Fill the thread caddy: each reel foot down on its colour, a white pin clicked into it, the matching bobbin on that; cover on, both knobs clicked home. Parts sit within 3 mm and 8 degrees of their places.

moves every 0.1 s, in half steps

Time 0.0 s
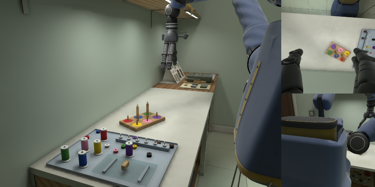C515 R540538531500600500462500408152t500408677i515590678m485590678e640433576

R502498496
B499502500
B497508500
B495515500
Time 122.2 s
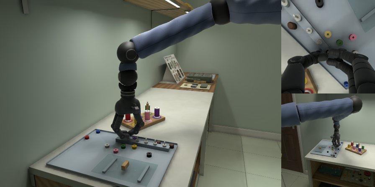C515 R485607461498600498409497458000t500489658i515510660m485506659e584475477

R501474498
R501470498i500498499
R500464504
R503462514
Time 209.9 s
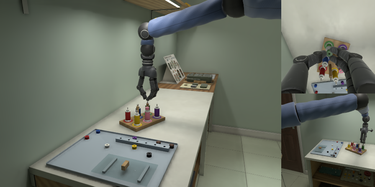C515 R509584537498600501580502440008t500484676i515514678m485515678e601468480

R501502498
R501506498
R502508496
R502508496
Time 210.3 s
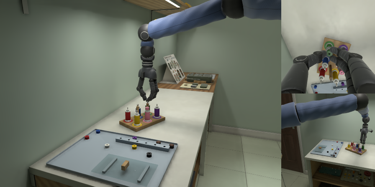C515 R509587537498600501580502440008t500484676i515514677m485515678e600469480

R502508496
R502508496
R502508496
R502508496e487522501
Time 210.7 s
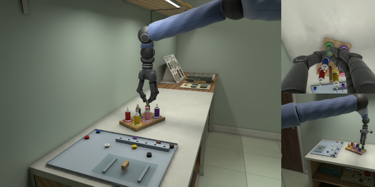C515 R509589537498600501580502440008t500484676i515514677m485515678e600470480

R502504496e488524501
R503502497
R502496496
hold
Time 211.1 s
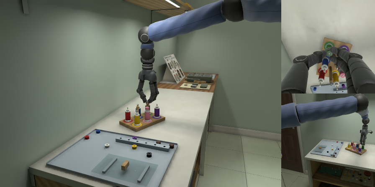C515 R509590537498600501580502440008t500484676i515514677m485515677e601472481

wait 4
Rt500503499i500498499m500497499
Rt500501500i500499500m500499500
Rt500499500i500501500m500501500
Rt500498500i500502500m500503500
Rt500496500i500504500m500504500
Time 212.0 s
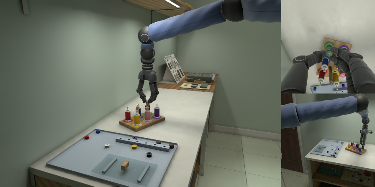C515 R509590537498600501580502440011t500483677i515516677m485517678e601472481

hold
hold
Rt500498500
Ri500501500
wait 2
R503482499
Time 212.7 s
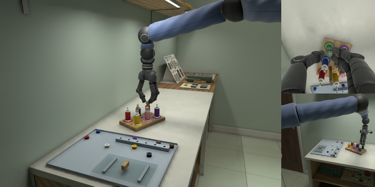C515 R509590537498600501580502440018t500479677i515519678m485519678e601472481

R501468498i500501500
R501452494
R501446487t500498500i500502500m500502500
R498446471e497478497
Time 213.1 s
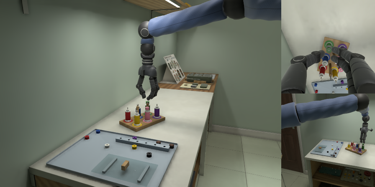C515 R509582536498600501580502440019t500478677i515520678m485520678e603469481

R492452453500502500500
R486462426
R486476408498504499500
R480488395498504499500
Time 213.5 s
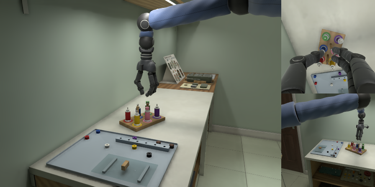C515 R506574523498600501579503438022t500477677i515521678m485521678e607465481

R482498392e498498499
R481506389498502499500e492500499
R481510389498504499500e487504499
R481516393e483508499
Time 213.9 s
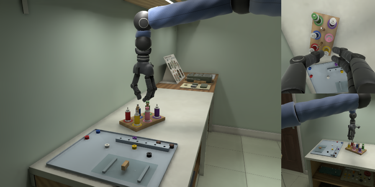C515 R502576501498600502577502436022t500477677i515521678m485521678e607465481

R480520391498502499500e481506498
R482524392498502499500
R480524395497504501500
R481526393
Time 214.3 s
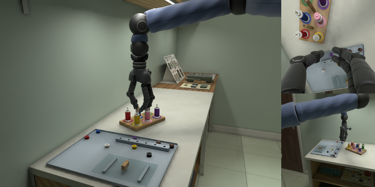C515 R498581479499600502576502435022t500477677i515521678m485521678e603466480

R482528396499502502500e461512494
R481532398500502500500e459506493
R483532405498504499500e458508492
R487534416
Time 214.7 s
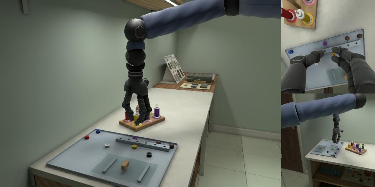C515 R493588459499600502574502433022t500477677i515521678m485521678e594467479

R489530430497502501500
R491528450499502502500
R497524468
R498518484
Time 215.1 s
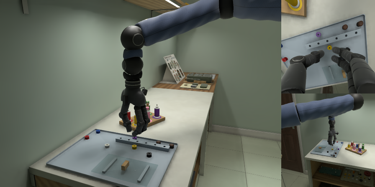C515 R491594448499600502573502432022t500477677i515521678m485521678e588470477

R501514494
R501508498
R502504496
hold
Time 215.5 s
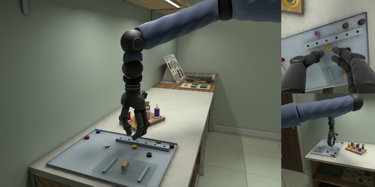C515 R491597447499600501573502432022t500477677i515521678m485521678e588471477

hold
hold
R503510499
R503524499
R503538497
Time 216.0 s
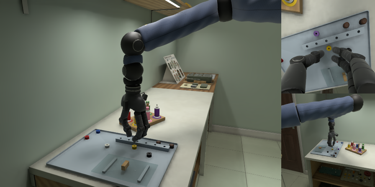C515 R491600447499600501573502432022t500477677i515521678m485521678e587473477

R502542496e487522499
R500536496e489518500
R502526496e492514499
R501516498
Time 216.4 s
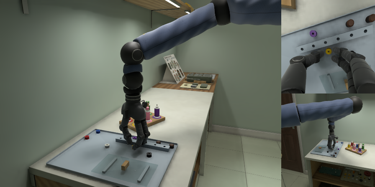C515 R491608447499600501573502432022t500477677i515521678m485521678e585476477

R501508498
R501500498
hold
hold
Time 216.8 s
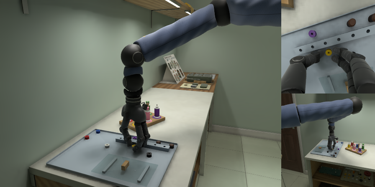C515 R491610447499600501573502432022t500477677i515521678m485521678e585477477

hold
R501498498
R501500498
R501502498
R501496498
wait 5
R502498496
Rt500504500i500497500m500497500
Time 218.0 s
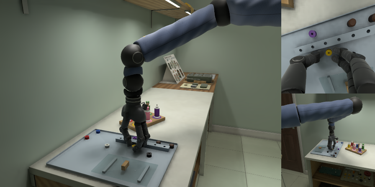C515 R491610447499600501573502432022t500477677i515521678m485522678e585477477

Rt500505500i500496501m500496501
Rt500505500
Rt500505500i500496500m500496500
Rt500505500i500494500m500494500
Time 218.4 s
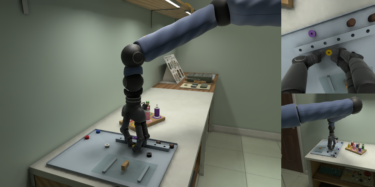C515 R491610447499600501573502432014t500482677i515518679m485518678e585477477

Rt500501500i500499500m500494500
Rt500499500m500495500
Rm500494499
Rm500494499
